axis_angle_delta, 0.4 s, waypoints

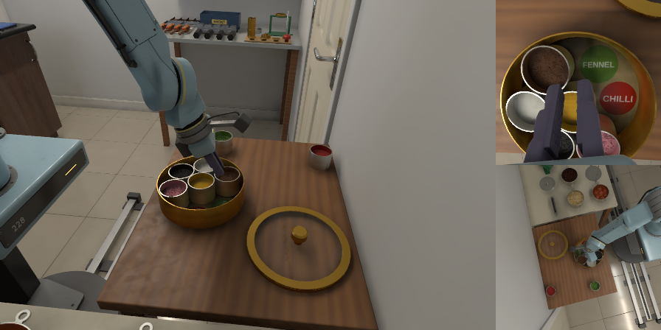R 563 63 91, 41 7 -91, 18 -98 1, 14. Base. Camera 649 -412 450, -4 81 -59, 100 8 4

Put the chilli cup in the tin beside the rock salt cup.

position: 13.4 8.0 -0.3; rotation: 0.07 -0.85 -0.52 9.2
base: 0.0 0.0 0.0
